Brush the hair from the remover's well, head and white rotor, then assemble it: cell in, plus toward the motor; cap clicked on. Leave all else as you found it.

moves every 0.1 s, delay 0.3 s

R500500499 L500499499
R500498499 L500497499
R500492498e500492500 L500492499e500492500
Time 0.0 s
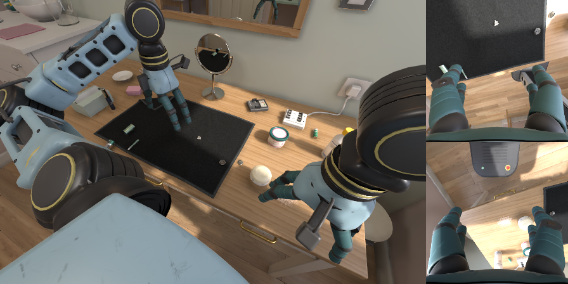C550 R539579275500600500429500571112t519434631i519566631m481566631r481434631e600534230 L469580345500600500571500430112t519566631i519434631m481434631r481566631e407558316 E545549

R500483498e500484500 L500483498e500484500
R500475498e500476500 L500475498e500476501
R500468498e499472500 L500468498e502473502
R500469499e499472501 L500468499e502473502
R500470499e499472501 L500469499e501472501
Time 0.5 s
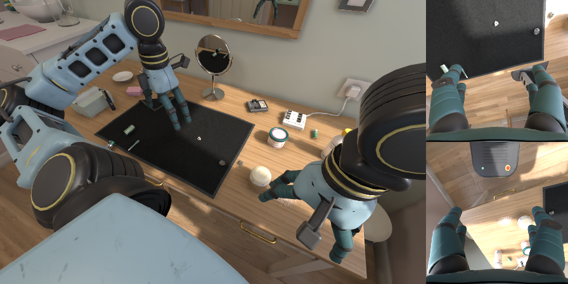C550 R539578275500600500429500571112t519434631i519566631m481566631r481434631e600533230 L469578345500600500571500430112t519566631i519434631m481434631r481566631e407557316 E545549

R500471499e500472501 L500471498e500472501
R500471499e500472500 L500471498e500471500
R500473498e500473500 L500473498e500473500
R500474498e500474500 L500473499e500474500
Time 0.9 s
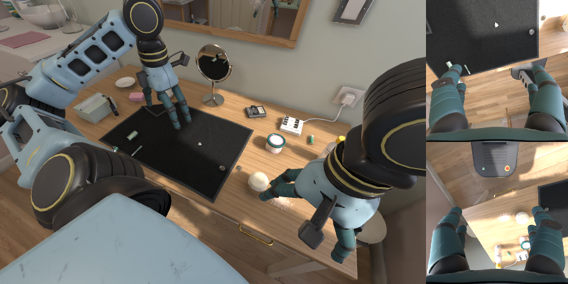C550 R539575274500600500429500570112t519434631i519566631m481566631r481434631e600531229 L469576345500600500571500430112t519566631i519434631m481434631r481566631e408556316 E545549

R500474498e500474500 L500474499e500474500
R500476499e500475501 L500475499e500474499
R500481499e501478501 L500481498e498476497
hold
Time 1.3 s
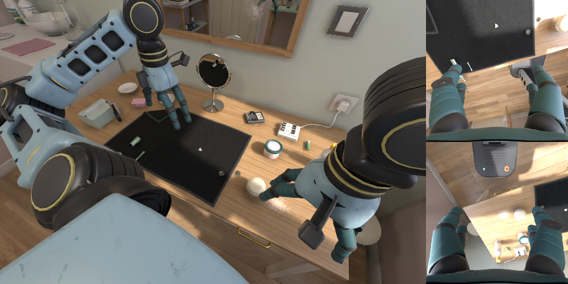C549 R539579276500600500429500570112t519434631i519566631m481566631r481434631e600535231 L469579346500600500571500430112t519566631i519434631m481434631r481566631e407559317 E545549

L500495498
hold
hold
hold
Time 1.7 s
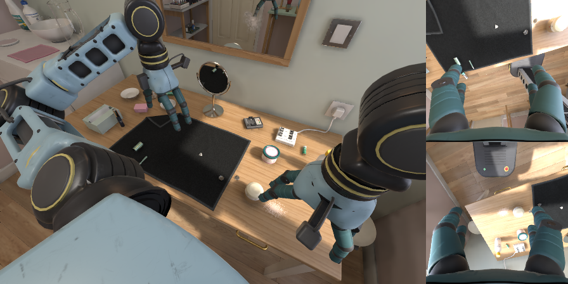C550 R537578276500600500429500571112t519434631i519566631m481566631r481434631e598533232 L467578347500600500571500429112t519566631i519434631m481434631r481566631e404557318 E545549

hold
hold
R500499498 B498506505
B495517513
B491529522
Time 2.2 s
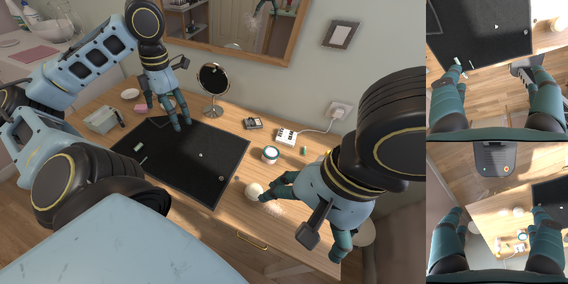C550 R537579277500600500429500571112t519434631i519566631m481566631r481434631e598534231 L467579347500600500571500429112t519566631i519434631m481434631r481566631e405558318 E545549

B487539530
B484547536
B482553540
B481555543
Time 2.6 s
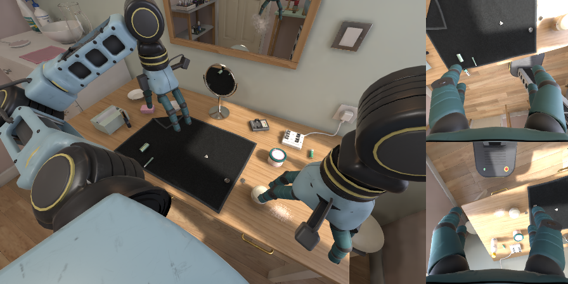C549 R536578276499600500428499569112t519434631i519566631m481566631r481434631e594533236 L464578345499600500572500431112t519566631i519434631m481434631r481566631e398557315 E545549

B481555543
B482552541
B484547536
B487539530
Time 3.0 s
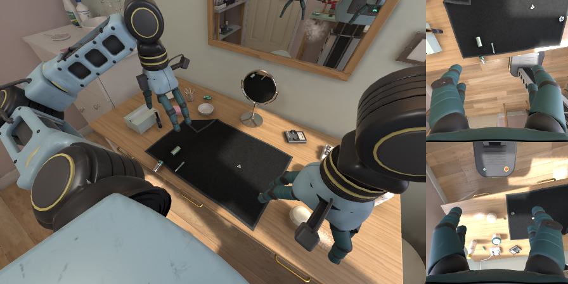C549 R534580276500600500428500569112t519434631i519566631m481566631r481434631e596535233 L462580345500600500572500431112t519566631i519434631m481434631r481566631e401559314 E545549

B490529522
B494517514
hold
hold
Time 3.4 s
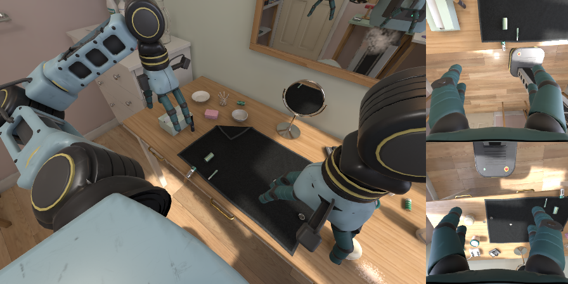C549 R536577274500600500429500570112t519434631i519566631m481566631r481434631e598532230 L465577344500600500572499430112t519566631i519434631m481434631r481566631e404555314 E545549

hold
hold
hold
hold
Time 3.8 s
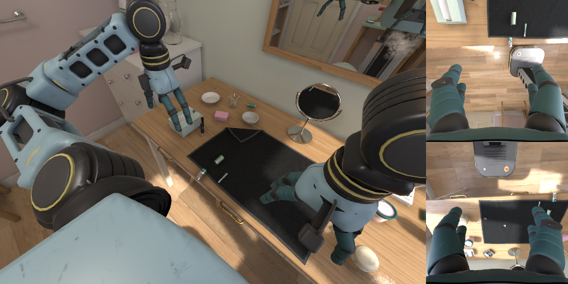C549 R540578276500600500429500571112t519434631i519566631m481566631r481434631e602534231 L470579347500600500571500429112t519566631i519434631m481434631r481566631e408557319 E545549

hold
hold
hold
hold
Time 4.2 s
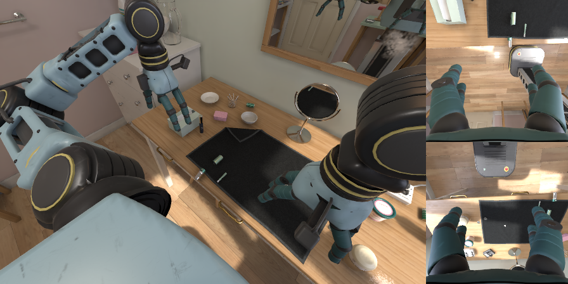C550 R538579274500600500429500571112t519434631i519566631m481566631r481434631e600534229 L468579345500600500571500429112t519566631i519434631m481434631r481566631e407558316 E545549

hold
hold
hold
E496501
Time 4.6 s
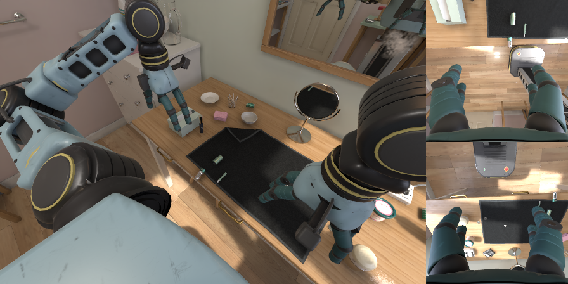C550 R539579274500600500429500571112t519434631i519566631m481566631r481434631e599534229 L469579345500600500571500429112t519566631i519434631m481434631r481566631e406558316 E545549

E477506
E446515
E413524
E390530
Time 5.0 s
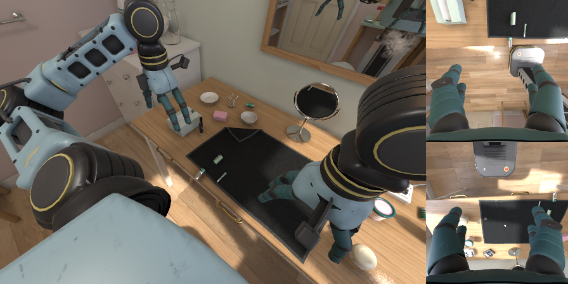C550 R539579274500600500429500571112t519434631i519566631m481566631r481434631e600534229 L468579345500600500571500429112t519566631i519434631m481434631r481566631e406558316 E544550

E384532
E397528
E427520
hold
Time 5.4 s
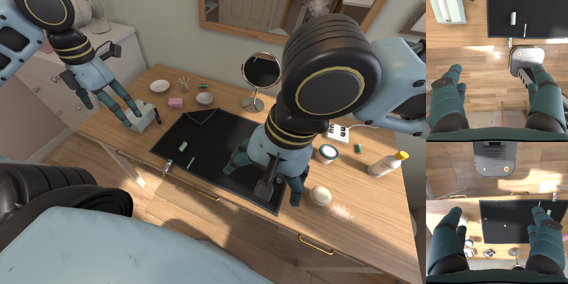C554 R523575284500600500411500547112t519434631i519566631m481566631r481434631e595530259 L435575331500600500589500454112t519566631i519434631m481434631r481566631e384554284 E524555

hold
hold
hold
hold
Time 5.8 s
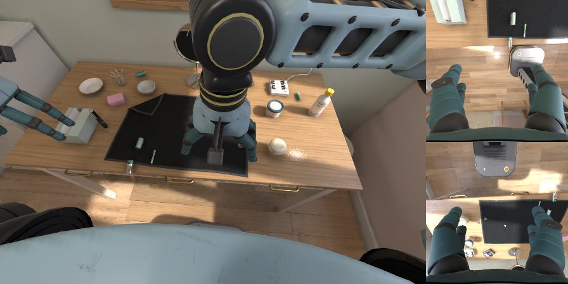C560 R508575293500600500401500511112t519434631i519566631m481566631r481434631e584530296 L409576304500600500599500489112t519566631i519434631m481434631r481566631e379554243 E506560

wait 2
R500500500
R498501504502501503500
R493504512504503508500
R487506522508505514500
R481507533511507519500
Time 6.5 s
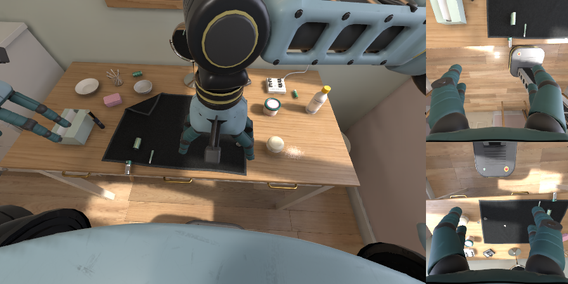C561 R502575290500600500401499510112t519434631i519566631m481566631r481434631e578530293 L403576300500600500600500490112t519566631i519434631m481434631r481566631e374554238 E506560

R477506544515509525500
R474503554519509530500e521519496
R475497561524508534500e527521493
R478489565528505537500e531524490
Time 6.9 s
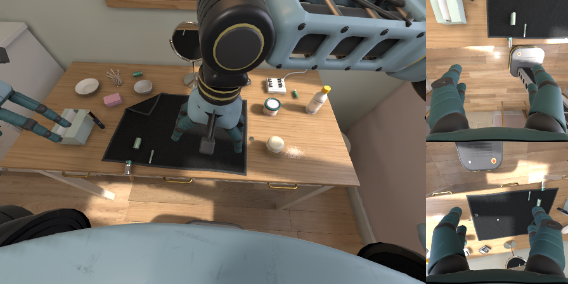C561 R495578300481598512404479516112t519434631i519566631m481566631r481434631e582535293 L403576300500600500600500490112t519566631i519434631m481434631r481566631e374554238 E506560

R483482563532501539500e533529487
R489474555536496539500e535529483
R496470541539491537500e536531479 Le500501501
R503463523542485533500e537531475
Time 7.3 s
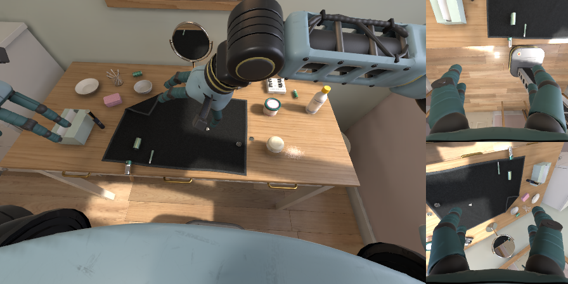C561 R486575322447575539421439511112t519434631i519566631m481566631r481434631e591542291 L403576300500600500600500490112t519566631i519434631m481434631r481566631e374554238 E506560

R511453506545481529500e537530471
R520446490547477524500e535523468
R527452473548473515500
R531472458548469504500e533518462
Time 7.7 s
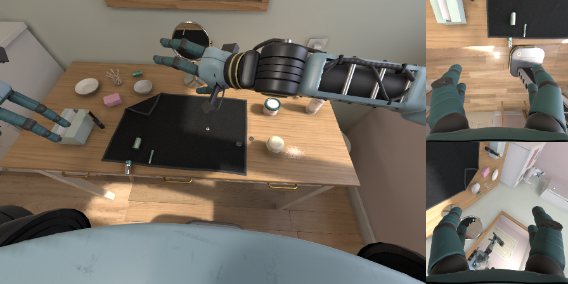C561 R485562334420526553452418468112t519434631i519566631m481566631r481434631e603551283 L403576300500600500600500490112t519566631i519434631m481434631r481566631e374554238 E506560

R535497450545468492500e530515461
R539525449540469480500e527509461
R544549454534473469500e524506461
R552567463527477461500e520503463
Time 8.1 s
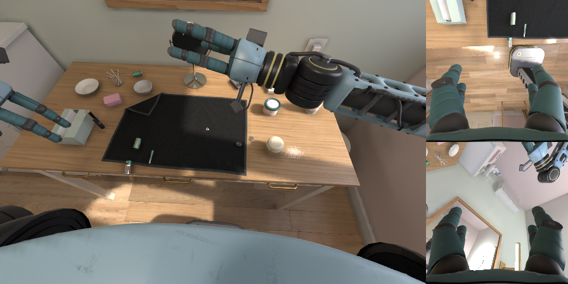C561 R492549325406494533477440423112t519434631i519566631m481566631r481434631e611556274 L403576300500600500600500490112t519566631i519434631m481434631r481566631e373554238 E506560

R561578474521482455500e517501465
R570581484515487452500e514498468
R576576491510492452500e512495471
R578565496506497454500e510494474
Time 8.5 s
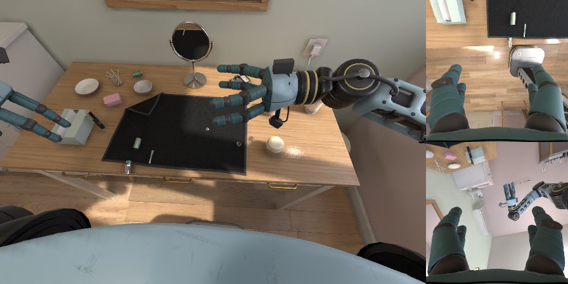C561 R509569309404526504492484402112t519434631i519566631m481566631r481434631e621558258 L403576300500600500600500490112t519566631i519434631m481434631r481566631e373554238 E506560

R575553498503500458500e507493480
R566540499502502465500e505495483
R554528499501502472500e504497487
R538517499500502480500
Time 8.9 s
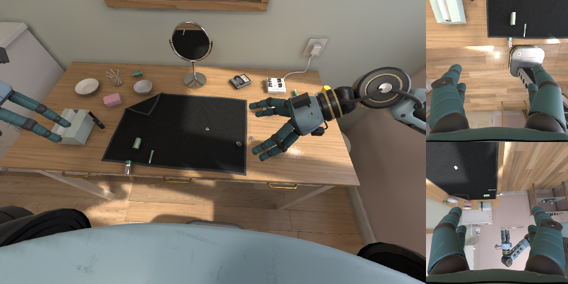C561 R535593307428570503493497400112t519434631i519566631m481566631r481434631e625557248 L403576300500600500600500490112t519566631i519434631m481434631r481566631e373554238 E506560

R523509499500501488500
hold
hold
hold
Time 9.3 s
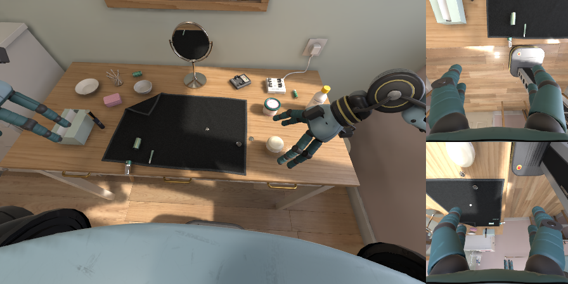C561 R549601307447585505491499400112t519434631i519566631m481566631r481434631e626556245 L403576300500600500600500490112t519566631i519434631m481434631r481566631e373554238 E506560

hold
hold
hold
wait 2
R500499498
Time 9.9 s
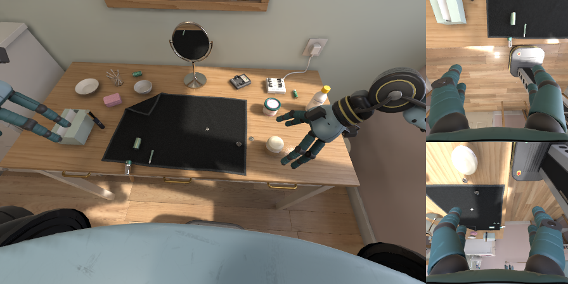C561 R551602307450587505490500400112t519434631i519566631m481566631r481434631e626556245 L403576300500600500600500490112t519566631i519434631m481434631r481566631e373554238 E506560

L501500500
L502502502501501500500
L504505506502503499500e500503503
L506508510504505499500e501504506
L509510515505507499500e500505507
L512513519506509499500e500505509
L514515522508511499500e501504511
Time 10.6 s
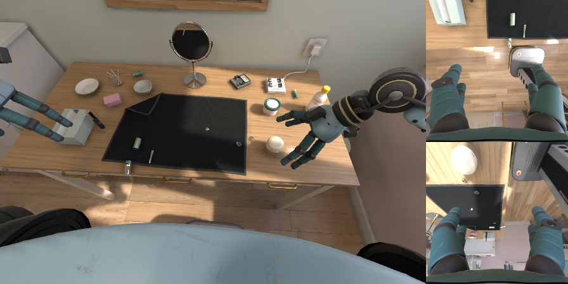C561 R551601307450587505490500400112t519434631i519566631m481566631r481434631e626555244 L404576301500600500599500489112t519566631i519434631m481434631r481566631e373554238 E506560

L517518525509513499500e500505509
L520519528511515499500e501504512
L523521531512517499500e501504513
L525522533514519500500e501504513
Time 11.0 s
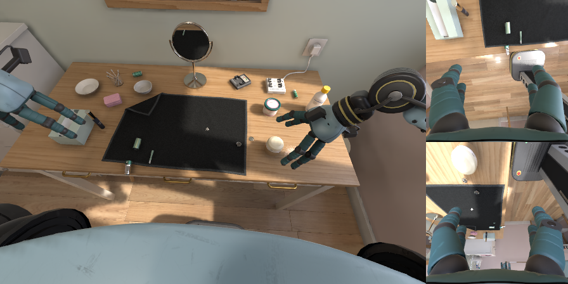C561 R551602307450587505490500400112t519434631i519566631m481566631r481434631e626556244 L407581307502600506598500480112t519566631i519434631m481434631r481566631e373555241 E506560

L527522534515522501500e501503513
L530523533517524502500e502503513
L532523532518526502500e501500511
L534523531519528503500e501499511
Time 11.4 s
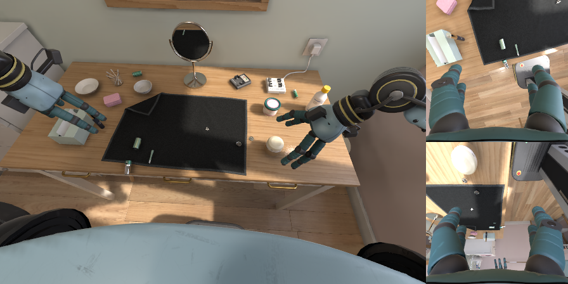C561 R551601307450587505490500400112t519434631i519566631m481566631r481434631e626555244 L414588318505598518592503462112t519566631i519434631m481434631r481566631e373556246 E506560

L534522528520530504500e502499511
L535521525521531506500e502499511
L535521521521533507500e502497510
L535520517523534508500e502497508
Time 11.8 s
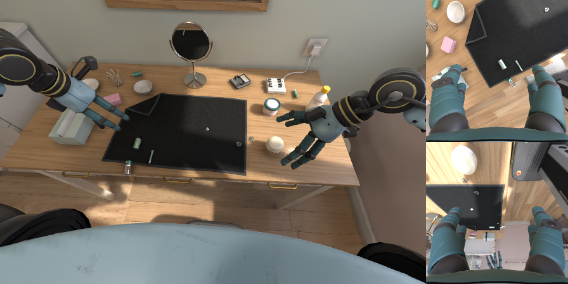C561 R551602306450587505490500400112t519434631i519566631m481566631r481434631e626556244 L426597331510593536575517436112t519566631i519434631m481434631r481566631e374555251 E506560

Re500499500 L532512519526535509500e501494506
L529498525533536510500
L525480531541538512500
L522467530547540514500e499480499
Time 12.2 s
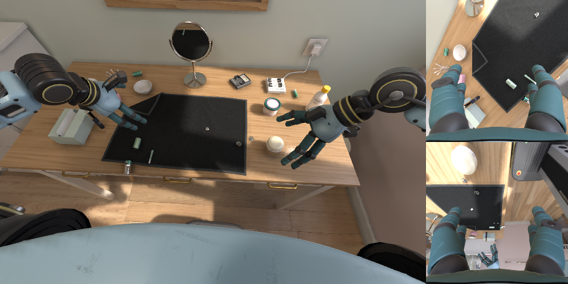C561 R551601306450587505490500400112t519434631i519566631m481566631r481434631e626555244 L437603339519583552544540420112t519566631i519434631m481434631r481566631e374553255 E506560

L522461520549543516500e498479495
L522463505548544518500e498484490
L522468488545545519500e497489486
Re499500501 L530474470540547513500e498497487
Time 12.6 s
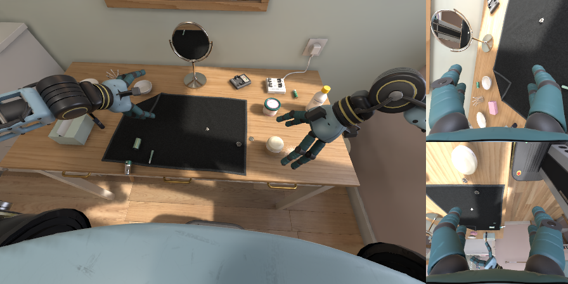C561 R551601306450587505490500400112t519434631i519566631m481566631r481434631e626555244 L446597349536558573503578437112t519566631i519434631m481434631r481566631e374548255 E506560

L545477453530550504500e498505494
Re499501501 L557486438515552497500e500514504
L558499428500553499500
L547515424489550507500
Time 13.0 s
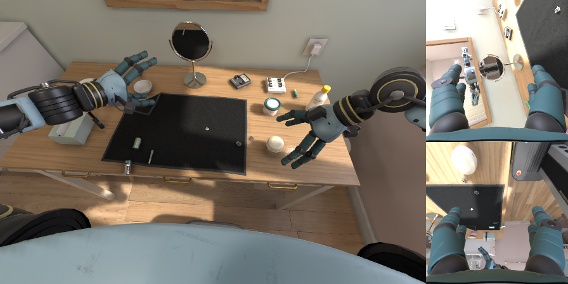C561 R550601306450587505490500400112t519434631i519566631m481566631r481434631e626555244 L455585346567529568467594492112t519566631i519434631m481434631r481566631e374546250 E506560

L529531427483545518500e504517523
L509543436482538528500e505514524
L491550449483530536500e506509526
L475552464485522542500e507505526
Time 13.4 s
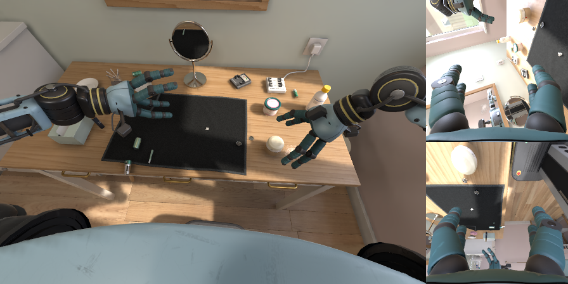C561 R551601307450587505490500400112t519434631i519566631m481566631r481434631e626555244 L473583325593526527470594513112t519566631i519434631m481434631r481566631e374550253 E506560

L464548478488514546500e508501526
L456542491493507547500e508498524
L453534502497502546500e507496522
L452525510501497543500
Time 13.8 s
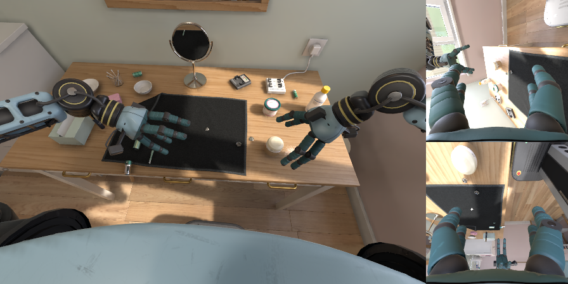C561 R551602306450587505490500400112t519434631i519566631m481566631r481434631e626555244 L472601305580558485443581512112t519566631i519434631m481434631r481566631e376554260 E506560

L455517514504494539500
L459510516506493534500
L466505516506493528500
L473501514506493522500
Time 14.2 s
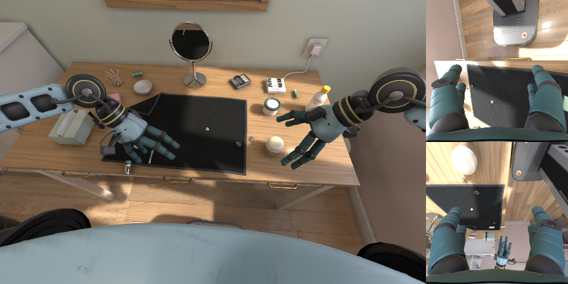C561 R551601306450587505490500400112t519434631i519566631m481566631r481434631e626555244 L454615304535591477408538511112t519566631i519434631m481434631r481566631e378552268 E506560

L480499511505494516500e504494510
L488498507504496510500e503495506
hold
hold
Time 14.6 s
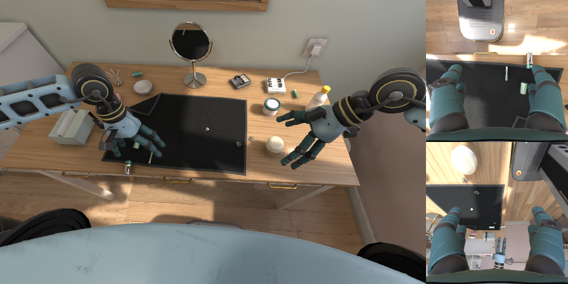C561 R551601306450587505490500400112t519434631i519566631m481566631r481434631e626555244 L443617309508598484401509506112t519566631i519434631m481434631r481566631e379552270 E506560

L500500499500500501500
hold
hold
hold
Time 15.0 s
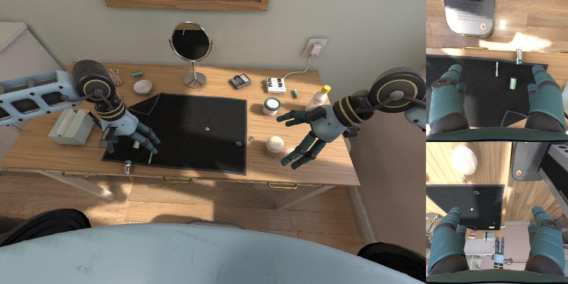C561 R550601306450587505490500400112t519434631i519566631m481566631r481434631e626555244 L439617311500599488400501502112t519566631i519434631m481434631r481566631e380551271 E506560

L500499499
hold
L500498498
hold
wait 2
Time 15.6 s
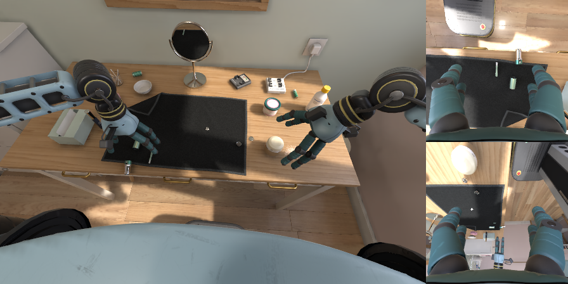C561 R551601306450587505490500400112t519434631i519566631m481566631r481434631e626555244 L439617311500599487400500502112t519566631i519434631m481434631r481566631e380551272 E506560

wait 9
Rt500506500i500494500m500494500r500506500 L500502499t500494500i500506500m500506500r500494500
Rt500512500i500488500m500488500r500512500 L500504499t500488500i500512500m500512500r500488500
Rt500512500i500488500m500488500r500512500 L500506499t500488500i500512500m500512500r500488500
Rt500511500i500489500m500489500r500511500 L500507499t500489500i500511500m500511500r500489500
Rt500511500i500489500m500489500r500511500 L500507499501500500500t500489500i500511500m500511500r500489500
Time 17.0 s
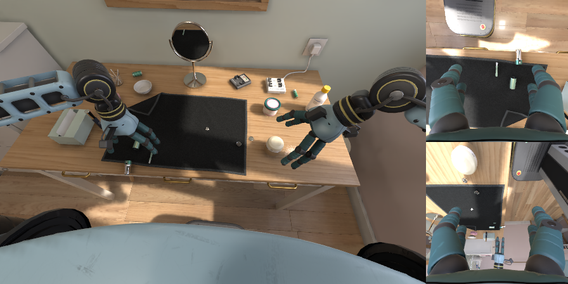C561 R551601306450587505490500400112t519436631i519565631m481565631r481435631e626555244 L440616311500599487400500502112t519564631i519435631m481435631r481565631e380551271 E506560

Rt500511500i500489500m500489500r500511500 L500507499t500489495i500511497m500511497r500489497
Rt500511500i500489500m500489500r500511500 L500507499t500489488i500511491m500511491r500489491
Rt500511500i500489500m500489500r500511500 L500507500t500484482i500514485m500514485r500486485
Rt500511500i500489500m500489500r500511500 L500509500t500486485i500515483m500515483r500485483
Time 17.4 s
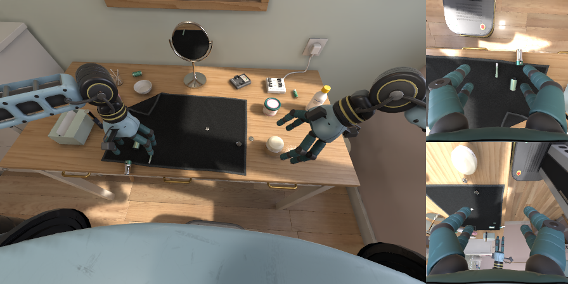C561 R551601306450587505490500400083t519451631i519550632m481550631r481450632e626555244 L440619311500599487400500502083t519549631i519450631m481450631r481550631e380551272 E506560

Rt500512500i500489500m500489500r500511500 L500511499t500490490i500512487m500512487r500488487
Rt500512500i500488500m500488500r500512500 L500513499t500492495i500509491m500509491r500491491
Rt500506499i500489499m500489499r500511499 L499514499t500498498i500508495m500508495r500492495
Rt500504499i500494499m500494499r500506499 L499514499t500497498i500502497m500502497r500498497
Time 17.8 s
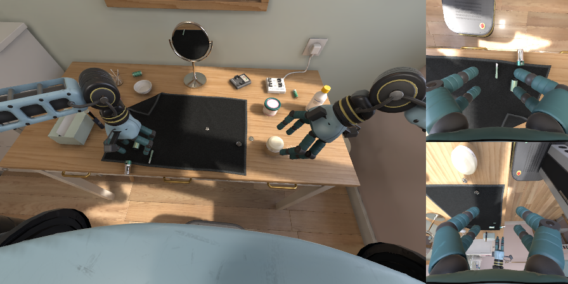C561 R551601306450587505490500400053t519467631i519536632m481536632r481464632e626555244 L440622311500599488400500502044t519528613i519469616m481469616r481531616e380552272 E506560

Rt500503499i500496499m500496499r500504499 L500514499t500498499i500502498m500502498r500498498
Rt500509498i500489497m500489497r500511497 L500514499t500497499i500501499m500501499r500499499
Rt500503500i500494499m500494499r500506499 L500514499t500496499i500505498m500505498r500495498
Rt500508498i500486496m500486496r500514496 L500513499t500499499i500502499m500502499r500498499
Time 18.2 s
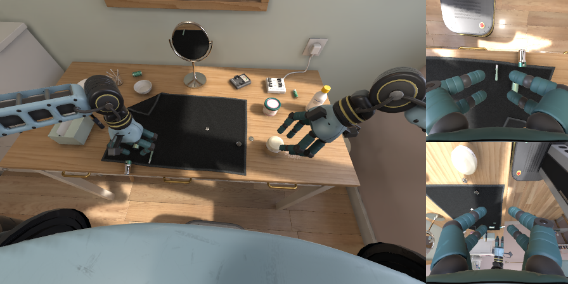C561 R550601306450587505490500400033t519476631i519525631m481525631r481475631e626555244 L439627311500599488400500502031t519524609i519476610m481476610r481524610e381553273 E506560

Rt500496502i500504502m500504502r500496502 L500512499t500501500i500501500m500501500r500499500
Rt500495501i500506502m500506502r500494502 L500511500t500502501i500499501m500499501r500501501
L500511499
L500511499
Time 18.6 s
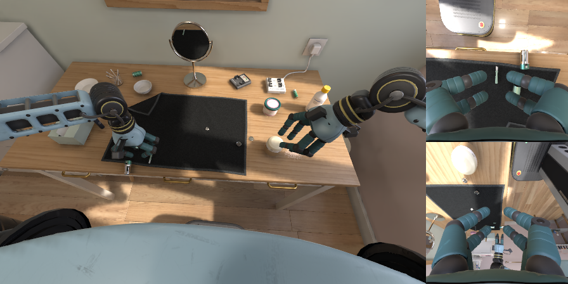C561 R551601306450587505490500400019t519482630i519517629m481517629r481483629e626555244 L439631311500599488400500502025t519520608i519479608m481479608r481521608e381554274 E506560

L500511499
L500511499
L500511499
L500508499
